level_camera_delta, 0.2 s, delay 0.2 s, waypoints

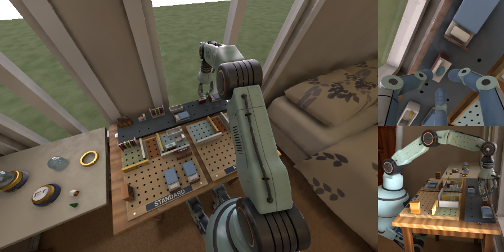R 93 517 661, 1 100 -1, 38 -1 -92, 28, tips 0 -22 147, 19 11 147, -19 11 147. Base. Camera 602, 0 80 60, 100 0 0

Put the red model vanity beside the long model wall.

R494517508501501501499t500501499i500500500m500500500 B499500500
